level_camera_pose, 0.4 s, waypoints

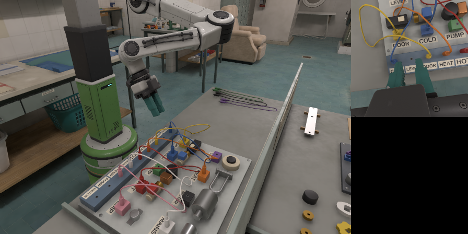R -66 387 706, 41 87 -25, -51 0 -86, 22. Base. Camera 535, 0 50 86, 100 1 0
R483597427541587475449500414022 B500500500

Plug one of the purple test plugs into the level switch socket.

R510595452516598491452500412022
